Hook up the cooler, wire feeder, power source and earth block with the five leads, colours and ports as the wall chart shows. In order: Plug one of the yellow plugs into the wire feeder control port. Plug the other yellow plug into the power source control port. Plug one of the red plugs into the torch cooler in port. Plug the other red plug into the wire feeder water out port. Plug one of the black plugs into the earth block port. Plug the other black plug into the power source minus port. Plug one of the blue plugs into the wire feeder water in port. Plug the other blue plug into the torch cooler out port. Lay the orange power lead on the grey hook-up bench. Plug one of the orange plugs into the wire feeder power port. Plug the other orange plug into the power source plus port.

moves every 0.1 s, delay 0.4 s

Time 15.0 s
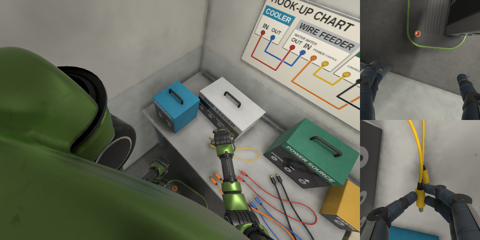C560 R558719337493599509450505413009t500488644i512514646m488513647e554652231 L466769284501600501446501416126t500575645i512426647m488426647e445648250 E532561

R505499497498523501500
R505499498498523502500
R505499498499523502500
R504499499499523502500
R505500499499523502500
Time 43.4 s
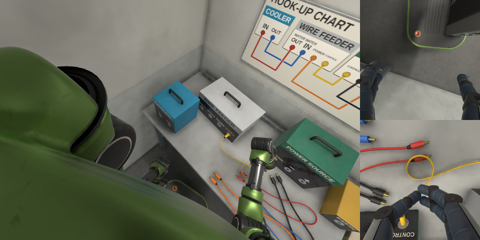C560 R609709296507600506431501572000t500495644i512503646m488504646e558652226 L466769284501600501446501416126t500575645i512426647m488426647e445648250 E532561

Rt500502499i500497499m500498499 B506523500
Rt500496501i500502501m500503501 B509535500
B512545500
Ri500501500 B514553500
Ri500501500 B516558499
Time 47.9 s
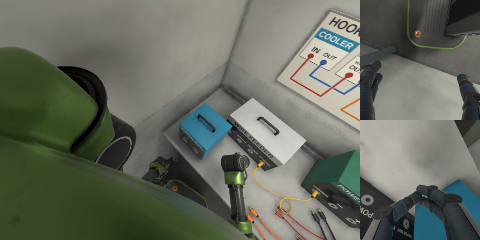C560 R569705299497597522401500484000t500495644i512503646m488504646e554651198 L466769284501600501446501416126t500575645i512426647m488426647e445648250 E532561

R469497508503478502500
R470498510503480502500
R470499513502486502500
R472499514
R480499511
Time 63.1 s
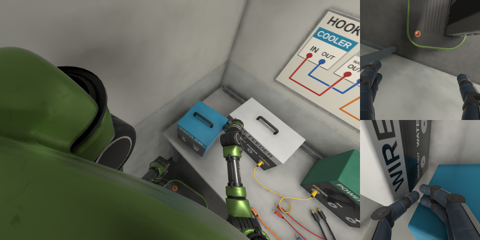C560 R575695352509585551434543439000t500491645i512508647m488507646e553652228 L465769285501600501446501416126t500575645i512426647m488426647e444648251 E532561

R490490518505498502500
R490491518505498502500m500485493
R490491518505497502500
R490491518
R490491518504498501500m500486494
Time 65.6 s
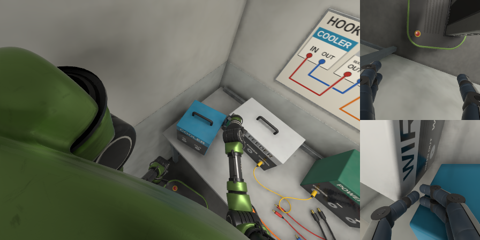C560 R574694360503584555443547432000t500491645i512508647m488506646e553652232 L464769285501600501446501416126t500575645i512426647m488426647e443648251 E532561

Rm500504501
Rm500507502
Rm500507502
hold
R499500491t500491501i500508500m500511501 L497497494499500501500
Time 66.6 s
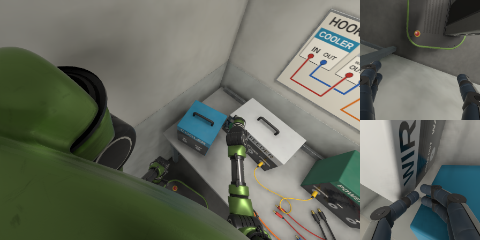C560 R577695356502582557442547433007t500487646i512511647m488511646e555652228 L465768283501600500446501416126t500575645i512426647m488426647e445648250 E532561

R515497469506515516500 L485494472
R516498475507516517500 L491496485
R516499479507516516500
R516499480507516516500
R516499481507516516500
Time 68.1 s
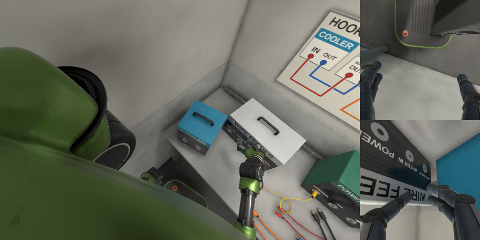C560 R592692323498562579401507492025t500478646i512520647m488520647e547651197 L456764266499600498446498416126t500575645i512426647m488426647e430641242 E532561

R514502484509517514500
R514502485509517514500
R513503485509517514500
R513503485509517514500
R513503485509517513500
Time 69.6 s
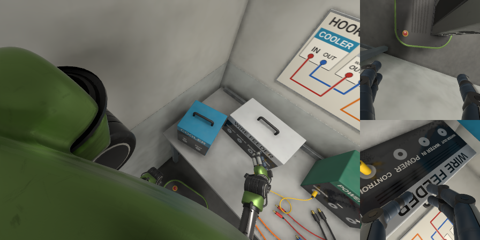C560 R610695304534535588435441548025t500478646i512520647m488520647e539648190 L456764266499600498446498416126t500575645i512426647m488426647e430641242 E532561

R510505486510518512500
R510505486510518512500
R510505486510518512500
R510504486510518512500
R509505487510518512500
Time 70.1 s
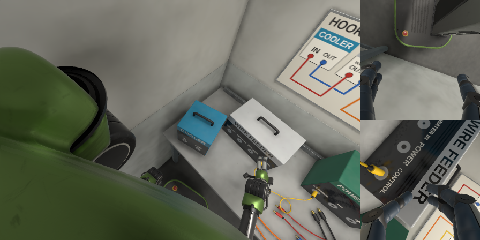C560 R615697297552530580464422552025t500478646i512520647m488520647e538647189 L456764266499600498446498416126t500575645i512426647m488426647e430641242 E532561

R509504487510518511500
R509505487510518511500
R510505487509519511500
R508504490508516509500
R505502494505510506500
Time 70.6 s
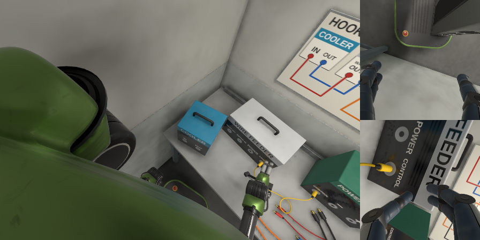C560 R620699291567529569492411545025t500478646i512520647m488520647e537647189 L456764266499600498446498416126t500575645i512426647m488426647e430641242 E532561

hold
hold
hold
R502502496503506504500
R505503492506512507500
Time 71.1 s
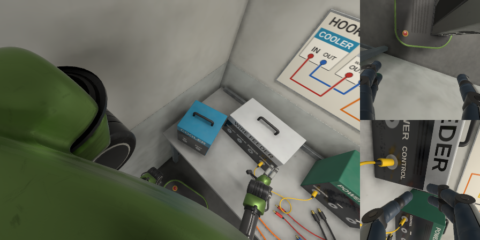C560 R623701287576530558510407536025t500478646i512520647m488520647e537648190 L456764266499600498446498416126t500575645i512426647m488426647e430641242 E532561

R508505489509517510500
R508505488510518510500
R508505488510519511500
R508505488510519511500
R508504489510519511500
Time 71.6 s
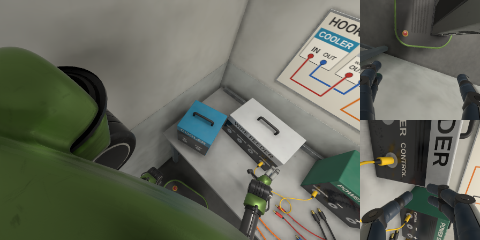C560 R624702284580532551520406528025t500478646i512520647m488520647e537648191 L456764266499600498446498416126t500575645i512426647m488426647e430641242 E532561

R507505489510519510500
R507505489510519510500
R507505488509519510500
R507504489510519510500
R507504489510519510500
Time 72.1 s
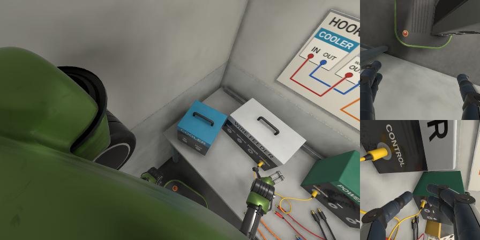C560 R628704279586539533540408506025t500478646i512520647m488520647e537649194 L456764266499600498446498416126t500575645i512426647m488426647e430641242 E532561

R506504489510519510500
R506505488509519510500
R506505488509519510500
R506504488510520510500
R506504488510520510500
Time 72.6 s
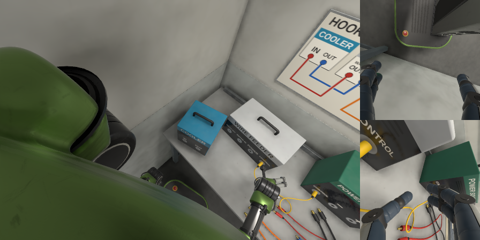C560 R631706274586548515550416480025t500478646i512520647m488520647e537649197 L456764266499600498446498416126t500575645i512426647m488426647e430641242 E532561

R506504488510520510500
R506504487510519510500
R506504487510519510500
R506504487510519510500
R505504487510520509500
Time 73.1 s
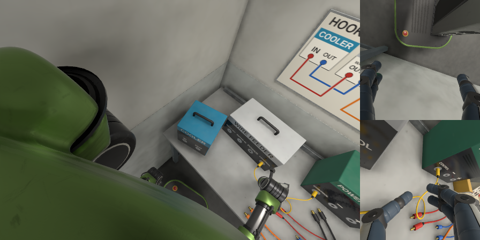C560 R633708269581559500553427456025t500478646i512520647m488520647e538650199 L456764266499600498446498416126t500575645i512426647m488426647e430641242 E532561

R505504486509520509500
R505504486509520509500
R505504486509519510500
R504504485510519509500
R504504485510520509500
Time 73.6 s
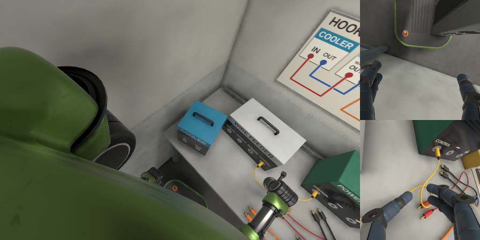C560 R635710263570570488546443432025t500478646i512520647m488520647e538651203 L456764266499600498446498416126t500575645i512426647m488426647e430641242 E532561

R504504485510520509500
R504504485510520509500
R503504485510520509500
R503504485509520509500
R503504485509520509500
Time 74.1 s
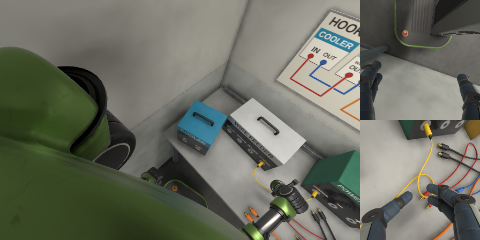C560 R636712256553582480528461412025t500478646i512520647m488520647e538651207 L456764266499600498446498416126t500575645i512426647m488426647e430641242 E532561

R503505485509519509500
R503505485510520509500
R503505485510520509500
R502505484510520509500
R501506484509520509500
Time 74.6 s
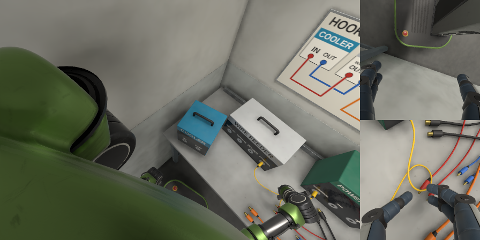C560 R637715250535591480505476403025t500478646i512520647m488520647e540652210 L456764266499600498446498416126t500575645i512426647m488426647e430641242 E532561

R501506484509520509500
R502506485509520509500
R502506484510520508500
R501507484510520508500
R501508484509519508500
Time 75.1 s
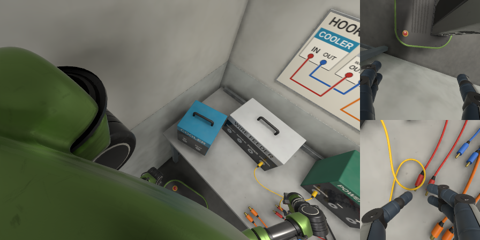C560 R638717243517597486478490403025t500478646i512520647m488520647e541652213 L456763266499600498446498416126t500575645i512426647m488426647e430641242 E532561

R500509484509519509500
R500509485509518508500
R500507487508516507500
R500506490506513506500
hold
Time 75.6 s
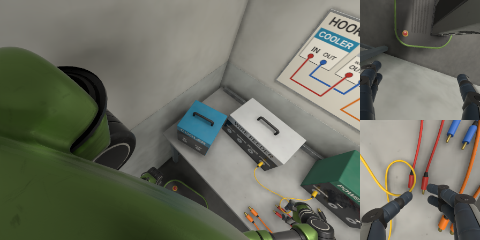C560 R638720237504600496454498411025t500478646i512520647m488520647e543652215 L456763266499600498446498416126t500575645i512426647m488426647e430641242 E532561

hold
R499500499500501500500
hold
hold
hold
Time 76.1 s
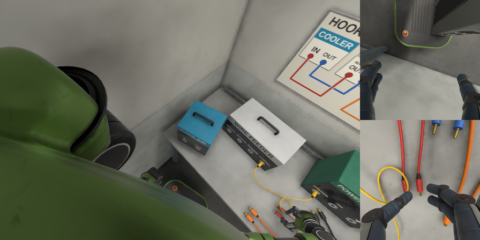C560 R638723233495600506438501422025t500478646i512520647m488520647e545653217 L456763266499600498446498416126t500575645i512426647m488426647e430641242 E532561

R499508500499500499500
R498516499499499498500
R497522499499499498500
R497523498499499498500
R498520499
R498515499
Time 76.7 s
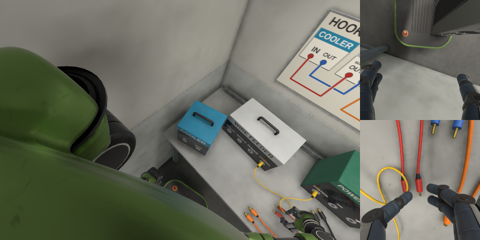C560 R638723233495600506438501422025t500478646i512520647m488520647e545653216 L456764266499600498446498416126t500575645i512426647m488426647e430641242 E532561

R498509498
R497505497
R498504498
R501505502
R502507503
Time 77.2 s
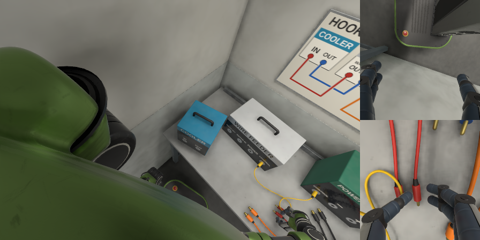C560 R637733233497600504439502421025t500478646i512520647m488520647e545653216 L456763266499600498446498416126t500575645i512426647m488426647e430641242 E532561

R502508503
hold
hold
R500503500
hold
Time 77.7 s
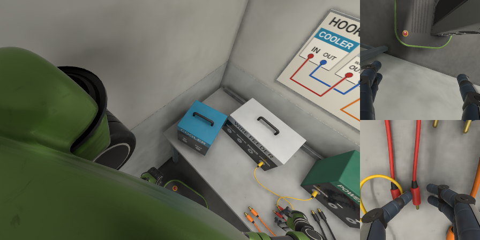C560 R637734232497600504438502421025t500478646i512520647m488520647e545653216 L456764266499600498446498416126t500575645i512426647m488426647e430641242 E532561

Ri500501500
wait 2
Rt500505500i500497501m500495500
hold
Rt500505500m500495500
Rt500505500i500496501m500495500
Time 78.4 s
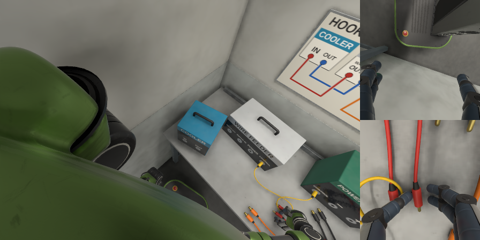C560 R637736233497600504438502421025t500479646i512520646m488520647e546653216 L456764266499600498446498416126t500575645i512426647m488426647e430641242 E532561

Rt500505500i500495500m500495500
Rt500501500m500497500
Ri500495500m500500499
Rt500501499i500501500m500498499
Rt500509497i500495499m500492498
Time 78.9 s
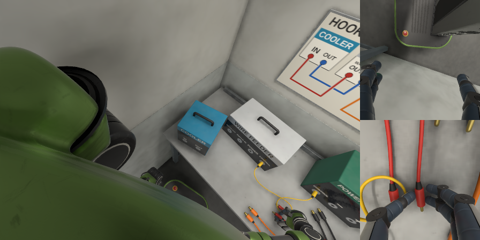C560 R637735233497600504438501421015t500484646i512518647m488515647e546653217 L456764266499600498446498416126t500575645i512426647m488426647e431641242 E532561

Rt500516493i500490496m500487495
Rt500520490i500486494m500483493
Rt500519491i500486495
R500498501
R500491501
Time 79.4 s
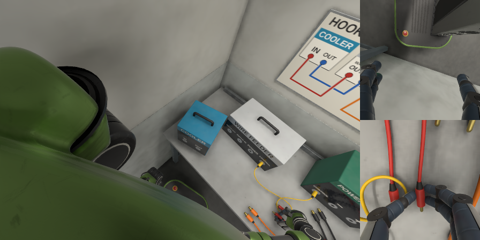C560 R637736233497600504438502421012t500486645i512515646m488514647e546653217 L456764266499600498446498416126t500575645i512426647m488426647e430641242 E532561

R500481501
R500471500
R499466499
R499463499
R500469500
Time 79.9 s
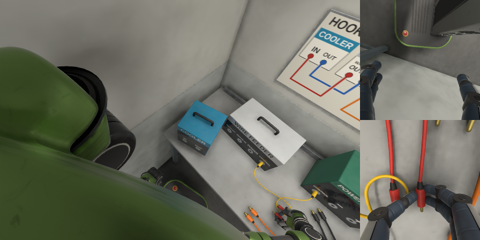C560 R637734233497600504438502421010t500488644i512515646m488514647e546653216 L456763266499600498446498416126t500575645i512426647m488426647e430641242 E532561

R500481500
R500492500500500500500
hold
R500500500
hold
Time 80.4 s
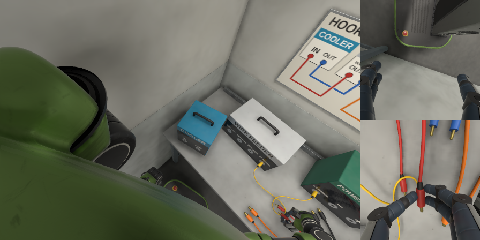C560 R637720233498600504438502421010t500488644i512515646m488514647e542652216 L456763266499600498446498416126t500575645i512426647m488426647e430641242 E532561

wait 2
R496498506499495499500t500525486i500480491m500477490
R492496512498489499500t500528483i500477489m500474488
R487494518497483498500t500529483m500474487
R484493521496480498500i500476489
R482493522496478497500
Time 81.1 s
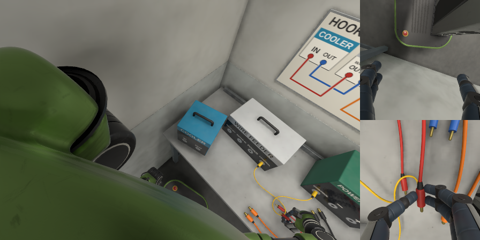C560 R637720233498600504439502421009t500488644i512515646m488514647e542652216 L456763266499600498446498416126t500575645i512426647m488426647e430641242 E532561

R481493522496477497500
R480494522496477498500
R480494522496477498500
R480494522497477498500
R480494522497477497500
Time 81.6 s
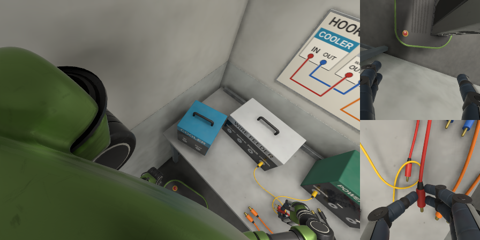C560 R630717241501600498464499407009t500489644i512515646m488514647e539652214 L456763266499600498446498416126t500575645i512426647m488426647e430641242 E532561

R479495522497477498500
R479496521497477497500
R479496521497477497500
R479496520497476497500
R479496520497476498500
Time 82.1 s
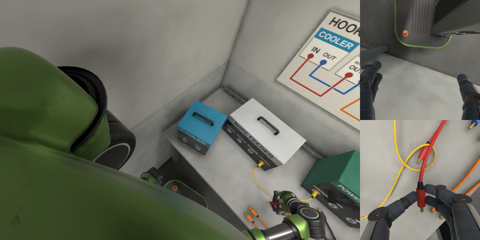C560 R623715250506600494494494400009t500489644i512515646m488514647e537651212 L456763266499600498446498416126t500575645i512426647m488426647e430641242 E532561

R478496519497476498500
R478497518498477498500
R477497518498477497500
R478497518498477497500
R477497518498477497500
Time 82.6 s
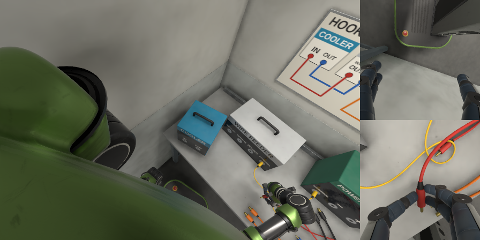C560 R614713259513599492528489405009t500489644i512515646m488514647e536651208 L456764266499600498446498416126t500575645i512426647m488426647e430641242 E532561

R477498517498477497500
R477498516498476498500
R477498515498476497500
R477498515498476497500
R476499514499477497500
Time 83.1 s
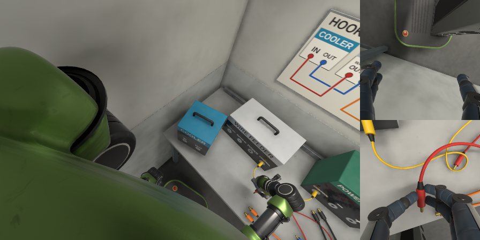C560 R605712266520598494557483420009t500489644i512515646m488514647e536650203 L456764266499600498446498416126t500575645i512426647m488426647e430641242 E532561

R476499514499477498500
R476499513499477498500
R476499513499476497500
R476500513499476497500
R475500513499476497500
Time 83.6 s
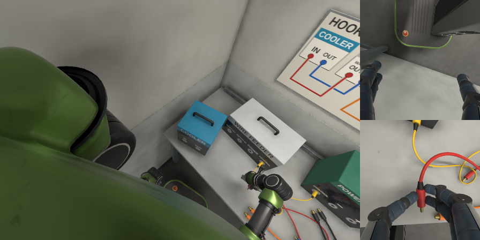C560 R595712273526597499580478445009t500489644i512515646m488514647e538650199 L456764266499600498446498416126t500575645i512426647m488426647e430641242 E532561

R476500512499477497500
R476500512499477497500t500527484i500476488m500473486
R475500512499476498500
R475501512499476498500
R475501512500476498500
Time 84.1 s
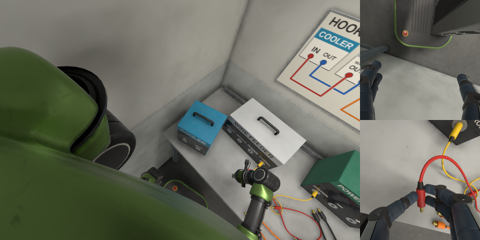C560 R585711279530595506593473476009t500489644i512515646m488514647e542650197 L456764266499600498446498416126t500575645i512426647m488426647e430641242 E532561

R477501511500478498500
R484500508500484498500
hold
R497500501
hold
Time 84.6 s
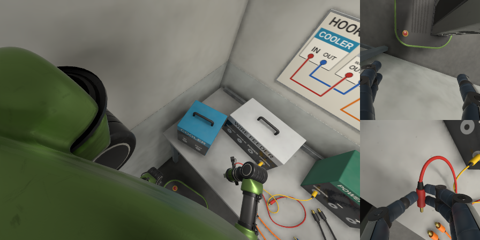C560 R575712284530594516595469509009t500489644i512515646m488514647e546650196 L456764266499600498446498416126t500575645i512426647m488426647e430641242 E532561

hold
R500500500
hold
R498500501500498500500
R491500504500491499500
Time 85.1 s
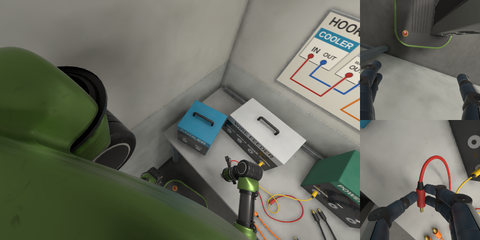C560 R572712286529594519593467519009t500489644i512515646m488514647e548651196 L456764266499600498446498416126t500575645i512426647m488426647e430641242 E532561

R483501508500484498500
R477501510500479498500
R475502511500477498500
R474502511500476498500
R474502512500476497500
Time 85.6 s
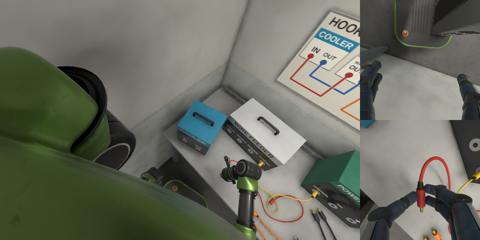C560 R570712287529594520591467524009t500489644i512515646m488514647e548651196 L456764266499600498446498416126t500575645i512426647m488426647e430641242 E532561

R474502512500476497500
R474502512499477497500
R473502512499477498500
R473502512500476498500
R473502512500476498500
